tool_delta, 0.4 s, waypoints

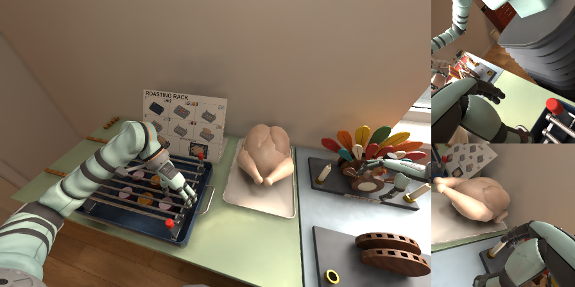R 422 417 265, -20 98 0, -26 -6 96, 66, tips 21 2 104, 18 80 106, 3 81 105. L -119 441 250, 1 100 -4, -87 3 49, 66, tips 21 -2 105, 18 -81 105, 4 -80 105. Base. Head 16 37. Camera 627, -2 68 73, 100 3 0

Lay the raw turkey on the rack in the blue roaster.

R513622581497500530499t500500500i500500500m500500500 L411496508505503449499t500500500i500500500m500500500 B500500500
